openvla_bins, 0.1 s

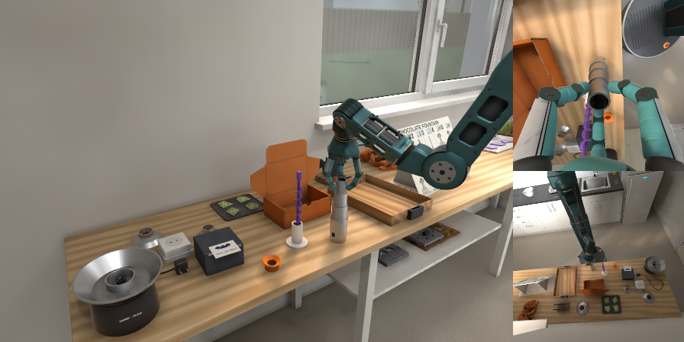R 263 39 1015, 4 93 36, -15 36 -92, 34, tips 0 -24 153, 22 13 153, -22 13 153. Base. Camera 1387, -3 -93 -36

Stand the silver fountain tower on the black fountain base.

128 128 128 128 128 128 26 128 128 128 128 128 128 129 127 128 128 128 128
